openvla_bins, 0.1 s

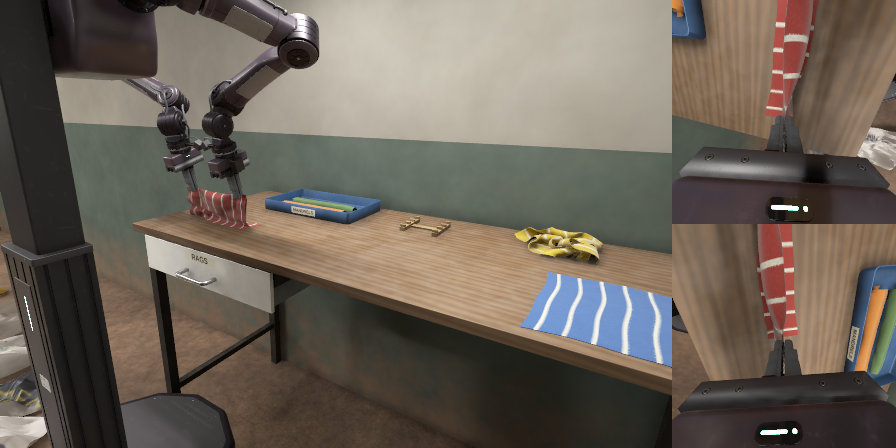R -292 -89 1171, 14 87 47, 54 -47 70, 2. L -464 -121 1281, 14 87 48, -53 47 -70, 2. Base. Camera 1202, 0 -96 -28

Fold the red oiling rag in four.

125 134 125 132 129 125 0 125 134 125 133 130 125 0 128 128 128
